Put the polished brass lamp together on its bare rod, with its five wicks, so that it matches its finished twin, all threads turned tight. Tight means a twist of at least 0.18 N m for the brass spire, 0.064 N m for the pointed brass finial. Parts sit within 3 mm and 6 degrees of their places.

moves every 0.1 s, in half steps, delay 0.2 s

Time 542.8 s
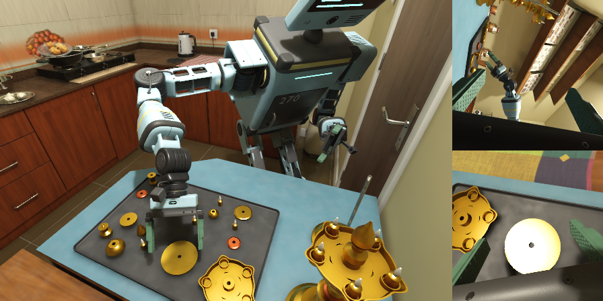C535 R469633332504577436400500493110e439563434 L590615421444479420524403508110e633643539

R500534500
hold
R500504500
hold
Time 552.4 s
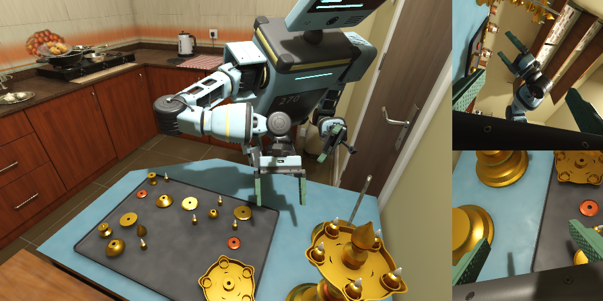C535 R535621358499576436400500501108e461575406 L590615421444479420524403508110e633643539

R394508530500526500500
R394508530502526499500
R393508532502526499500
R395508532501526502500
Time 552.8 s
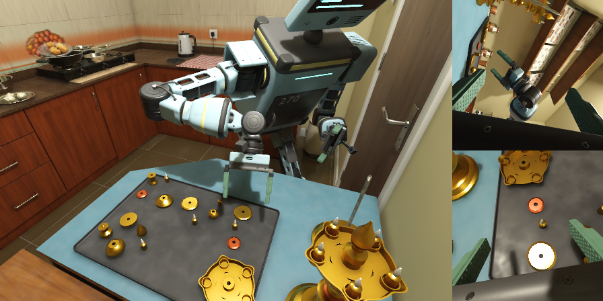C535 R511623364487576437402501521108e447570420 L590615421444479420524403508110e633643539

R395508532501526502500
R395508532500526500500e473464579
R395508532500526500500e478468580
R393508532500528500500e483468577
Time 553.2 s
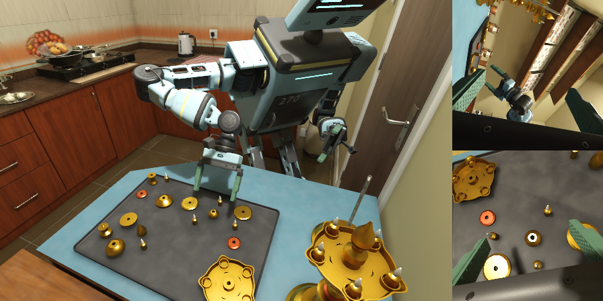C535 R488624371475577441408500539108e438561437 L590615421444479420524403508110e633643539

R395508532500526500500e490470573
R398510529500522500500
R403512525500520500500
R412512521500518500500
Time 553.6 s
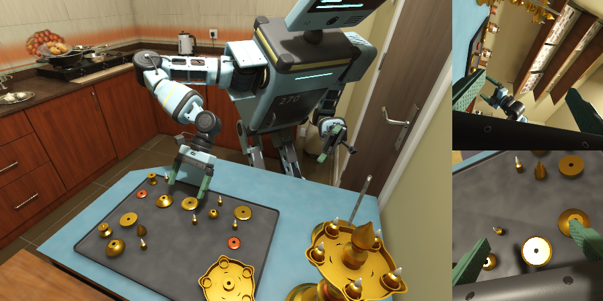C535 R462626379463577447418500558108e433552458 L590615421444479420524403508110e633643539

R432512516500512500500
R451510511500508500500
R475506507
hold
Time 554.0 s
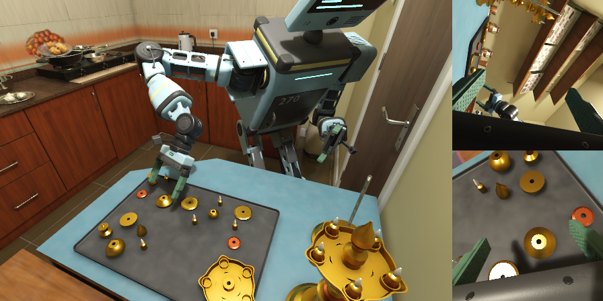C535 R448629382459577451424501565108e434549465 L590615421444479420524403508110e633643539

hold
hold
R502516499500500500470
R504536501
R504554501
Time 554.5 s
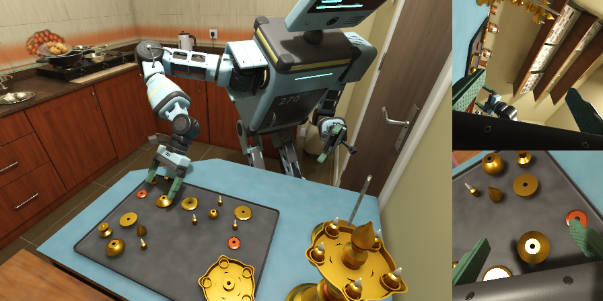C535 R446629383458577452425500566108e434548466 L590615421444479420524403508110e633643539

R502560501
R502552501
R501536502
R501518502
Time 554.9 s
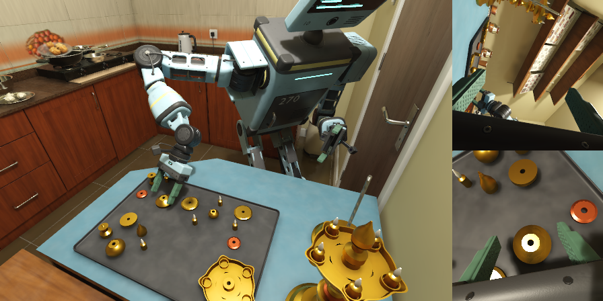C535 R447640383458577452425501566078e433552460 L590615421444479420524403508110e633643539

R500508500
hold
hold
R500504500501500498460
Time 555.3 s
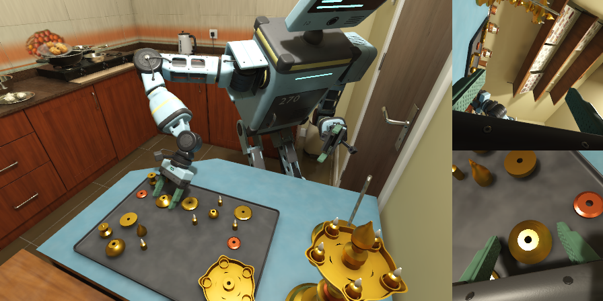C535 R447643383457576451425500566078e433553457 L590615421444479420524403508110e633643539

R500500500501500498460
R502500499499500498460
R501500498498500499460
R501500498499500498490
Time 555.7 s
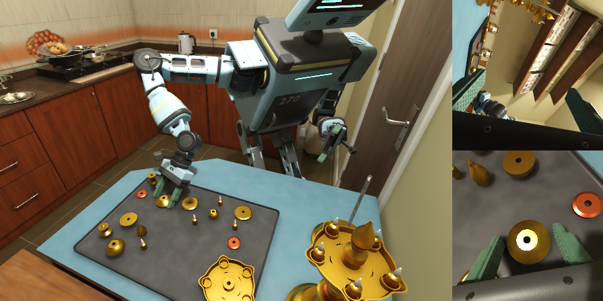C535 R447644383457577452425499566059e433553458 L590615421444479420524403508110e633643539

R501496498499500498490
R502482499499500498490
R500460500
R501434502e499482542
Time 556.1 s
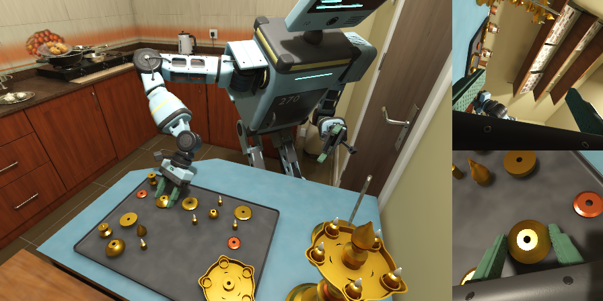C535 R447643383458577452425500566057e433553458 L590615421444479420524403508110e633643539

R504414499499498502500
R522410490499492502500
R544420478500488500500
R568436466500484500500
